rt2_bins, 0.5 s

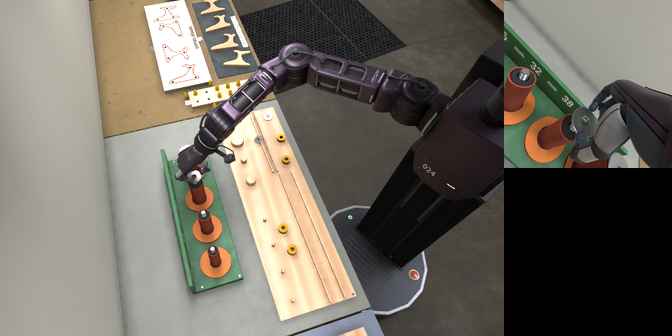R 545 -471 153, 0 -1 -100, 96 -29 1, 23, tips 14 15 91, 14 62 92, 5 38 53, -9 35 47, -18 35 43. Base. Camera 761 17 1028, -35 -39 -85, -75 66 1

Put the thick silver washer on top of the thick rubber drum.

0 128 128 116 127 127 128 231 128 128 128 128 128 128 128 128 128 128 128 128 128 128 128 128 128 128
